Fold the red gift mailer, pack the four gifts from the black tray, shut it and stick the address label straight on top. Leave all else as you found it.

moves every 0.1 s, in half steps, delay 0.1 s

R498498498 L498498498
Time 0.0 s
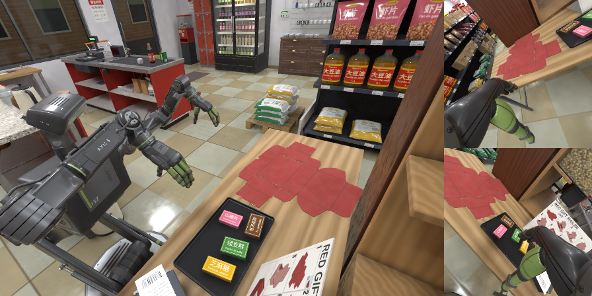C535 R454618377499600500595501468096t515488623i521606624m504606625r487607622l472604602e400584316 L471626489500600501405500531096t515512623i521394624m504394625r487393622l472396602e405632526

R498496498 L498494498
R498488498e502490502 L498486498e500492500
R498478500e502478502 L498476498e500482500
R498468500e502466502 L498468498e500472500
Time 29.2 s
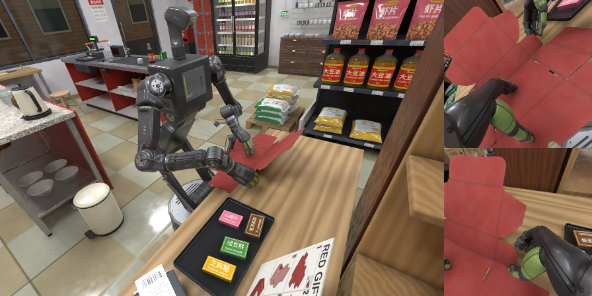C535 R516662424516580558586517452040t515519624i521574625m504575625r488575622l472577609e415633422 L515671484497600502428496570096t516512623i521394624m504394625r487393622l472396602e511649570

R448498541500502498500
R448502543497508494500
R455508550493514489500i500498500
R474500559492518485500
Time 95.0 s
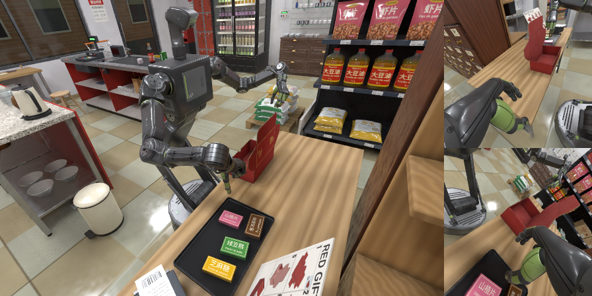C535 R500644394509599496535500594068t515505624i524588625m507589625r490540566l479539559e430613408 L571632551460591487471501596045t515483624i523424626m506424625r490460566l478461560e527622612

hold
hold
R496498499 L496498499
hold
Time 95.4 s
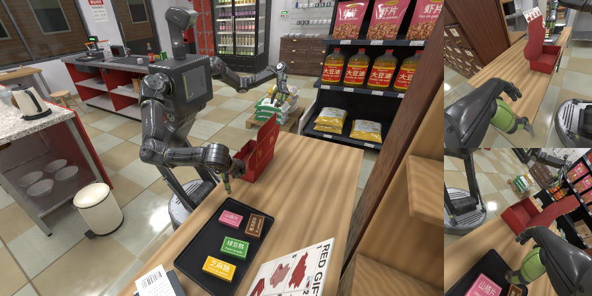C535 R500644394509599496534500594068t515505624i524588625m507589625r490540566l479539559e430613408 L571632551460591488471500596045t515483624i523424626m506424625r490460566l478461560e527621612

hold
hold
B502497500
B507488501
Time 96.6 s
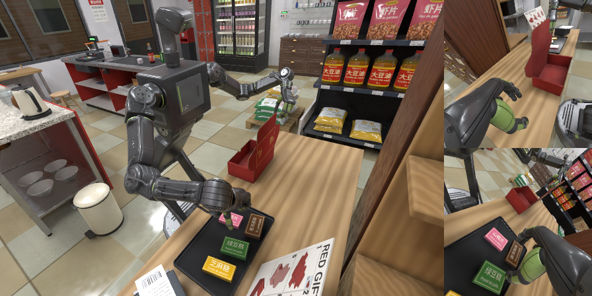C535 R500644355510599497533500594068t515505624i524588625m507589625r490540566l479539559e430613372 L569632512460591488470500595045t515483624i523424626m506424625r490460566l478461560e524621576

B513480501
hold
hold
hold
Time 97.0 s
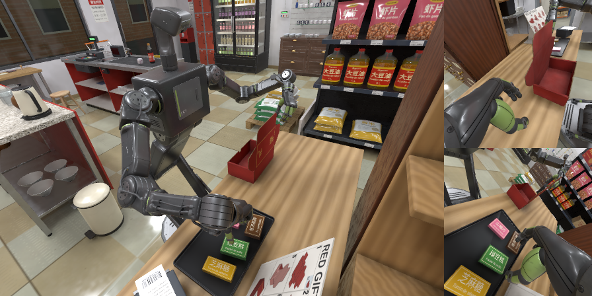C535 R500644346510599497533500594068t515505624i524588625m507589625r490540566l479539559e429613360 L569632504460591488470500595045t515483624i523424626m506424625r490460566l478461560e523621566

hold
hold
hold
hold
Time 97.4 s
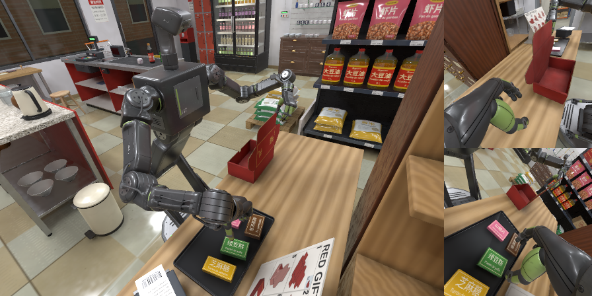C535 R500644347509599496533500594068t515505624i524588625m507589625r490540566l479539559e430613361 L569632506460591487470500595045t515483624i523424626m506424625r490460566l478461560e524621566

hold
hold
R494536501
R490576499
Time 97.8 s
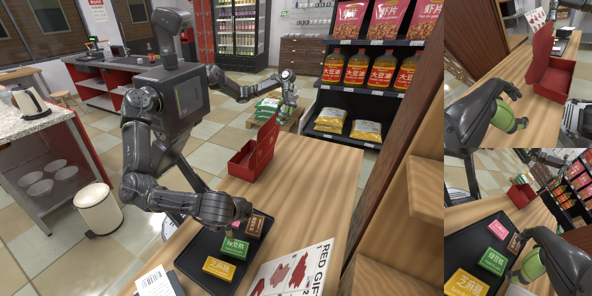C535 R500644347510599496533500594068t515505624i524588625m507589625r490540566l479539559e430613361 L569632505460591487470500595045t515483624i523424626m506424625r490460566l479461560e524621566

R488590498
R490582499
R494558499
R498532502
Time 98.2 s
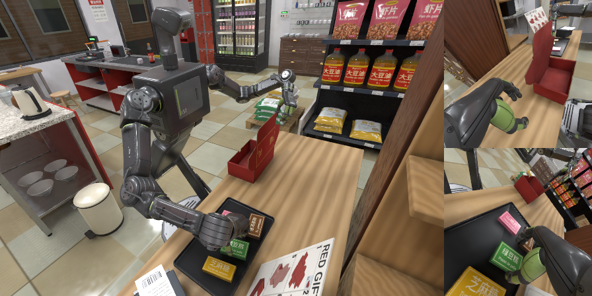C535 R498663347509600497533500594068t515505624i523588625m507589625r490540566l479539559e428619364 L569632505460591487470500595045t515483624i523424626m506424625r490460566l478461560e524621566

R498524502
R498528500
R498520500 L498498500
hold
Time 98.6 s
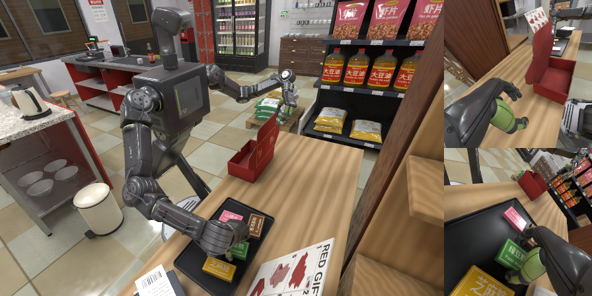C535 R498670347509599496533500594068t515505624i523588625m507589625r490540566l479539559e428621365 L569632505460591487470500595045t515483624i523424626m506424625r490460566l478461560e524621566

R498502500
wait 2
R498498500t500506500i500494500m499495500
R498496500
R498496500t500506500m500495500
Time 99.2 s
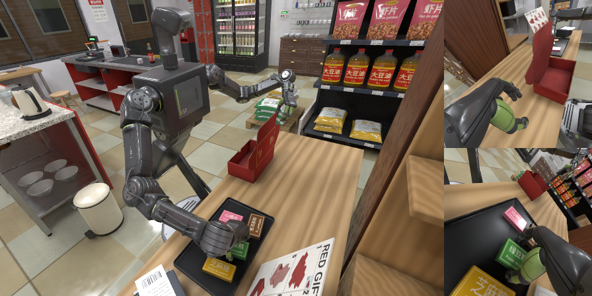C535 R498670347510599497533500594063t515508624i523586625m506587625r490540566l479539559e428621366 L569632505460591487470500595045t515483624i523424626m506424625r490460566l478461560e524621566

Rt500505500i500495500m500495500
Rt500504500i500495500m500495500
Rt500504500i500495500m500495500
Rt500499500i501500500m500495500
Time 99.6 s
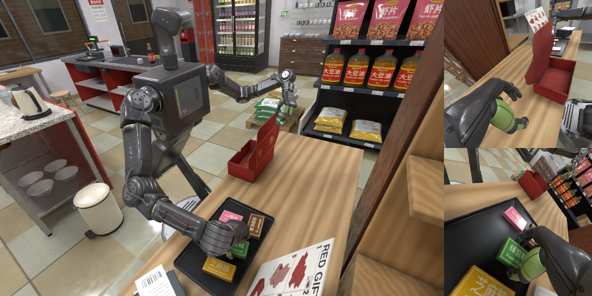C535 R498669347509599496533500594053t515512624i523580625m506581625r490540566l479539559e428621365 L569632505460591487470500595045t515483624i523424626m506424625r490460566l479461560e524621566

Rt500501500i500499500m500500501
Rt500507500i500498500m500499500r500501499l500500499
Rt501512499i499495500m500497499r500500497l500500497
R498488502t501513499i499495500m500496499
R498444502t501512499i499493500m500494499r500500497l501500497
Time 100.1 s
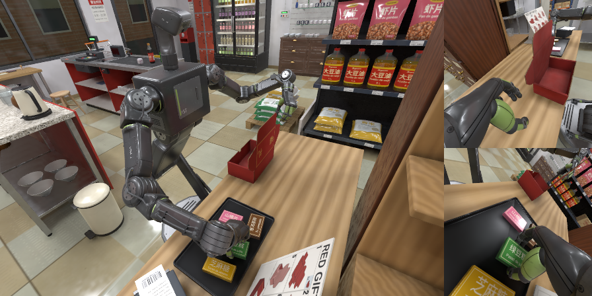C535 R498669347509599496533500594051t515514624i524580626m506580625r490540564l479539558e428621365 L569632505460591487470500595045t515483624i523424626m506424625r490460566l479461560e524621566

R497398510i500492499m500493499r500500497l501501498
R494394542l501501498
R491416578r500500497l500500498
R491452606502500502500
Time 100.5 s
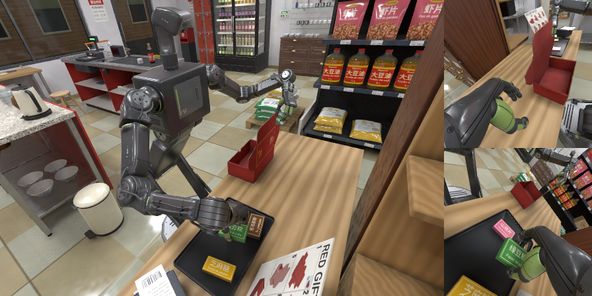C535 R498650353510599496533501594049t515514625i524578625m506578625r490540561l479540555e425618363 L569632505460591487470500595045t515483624i523424626m506424625r490460566l478461560e524621566

R491480620t500513499m500495499r500501497l500500498
R491492626
R491494626504500501500
R490496628t501513498i499494499r500501498l500501498
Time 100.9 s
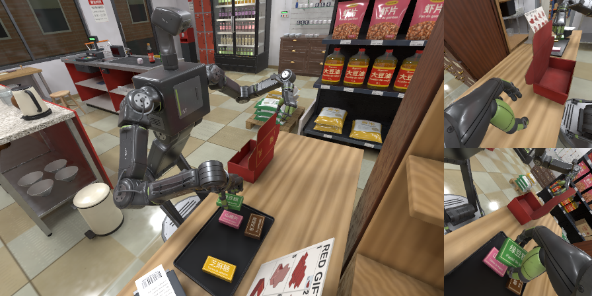C535 R496645379508600496533501594049t515514625i524578625m507578625r490541558l479540553e420623366 L569632505460591487470500595045t515483624i523424626m506424625r490460566l478461560e524621566

R490496628502500502500
R496494627502500502500
R505494624r499502499l500501500
R522496618502506500500
